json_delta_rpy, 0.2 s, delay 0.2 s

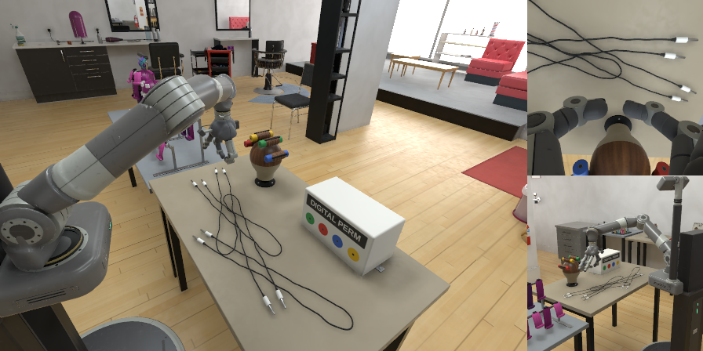R 567 344 193, 1 1 -100, -23 97 1, 18, tips 0 -21 157, 30 125 157, 0 20 160, -30 125 157. Camera 346 -621 724, 32 79 -52, 93 -36 3

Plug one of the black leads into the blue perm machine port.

{"arm": {"position": {"x": 1.1, "y": 39.1, "z": -19.0}, "rotation": {"roll": 2.0, "pitch": -1.1, "yaw": 14.1}}}
